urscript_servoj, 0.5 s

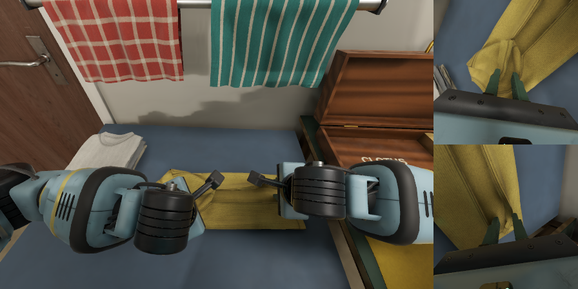R joints 100 41 -83 130 40 -92 -5, 481 -144 812, 53 0 -85, 85 0 53, 27. L joints 97 28 -84 134 38 -107 34, 427 80 818, 53 1 -85, -74 -48 -47, 25. Torso joints 339. Base. Head 3 46. Camera 217 4 1241, 70 4 -72, 5 -100 0
servoj([1.7469, 0.7191, -1.4573, 2.2712, 0.7067, -1.6113, -0.0804]) # right
rq_move(192) # right
servoj([1.6983, 0.4834, -1.4610, 2.3386, 0.6611, -1.8635, 0.5894]) # left
rq_move(197) # left
set_torso([0.339])
set_base([0.000, 0.000, 0.0000])
set_head([0.0514, 0.7973])

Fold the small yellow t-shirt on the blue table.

servoj([1.8035, 0.6717, -1.3769, 2.1102, 0.9973, -1.6256, -0.2026]) # right
rq_move(203) # right
servoj([1.7628, 0.4789, -1.3696, 2.1691, 0.9393, -1.7861, 0.4911]) # left
